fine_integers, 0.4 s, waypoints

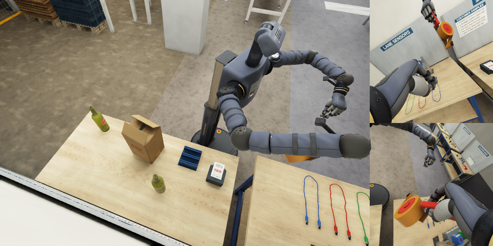R 524 -254 684, -8 2 -100, 22 98 0, 15, tips 18 31 124, 18 63 125, 5 60 124, -13 54 118, -21 32 94. L 511 130 515, 1 -45 -89, -41 81 -41, 0, tips 13 -40 123, 23 -46 124, 6 -50 125, -10 -41 61, -22 -40 55. Base. Camera 331 -849 1320, -37 41 -84, 73 69 1
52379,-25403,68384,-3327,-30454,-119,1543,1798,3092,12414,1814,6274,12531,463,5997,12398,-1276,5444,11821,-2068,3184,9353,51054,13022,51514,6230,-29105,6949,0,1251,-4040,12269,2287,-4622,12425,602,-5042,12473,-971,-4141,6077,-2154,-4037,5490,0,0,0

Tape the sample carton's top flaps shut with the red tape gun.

52221,-25425,68557,-3321,-30429,-107,83,1530,7103,10311,2001,3801,11462,485,4933,11946,-1184,4851,11618,-1653,2998,9057,50979,12915,51598,6100,-29113,6938,0,1201,-4265,12202,2339,-4802,12462,587,-4871,12401,-977,-4139,6092,-2130,-4026,5425,-1,1,-2365
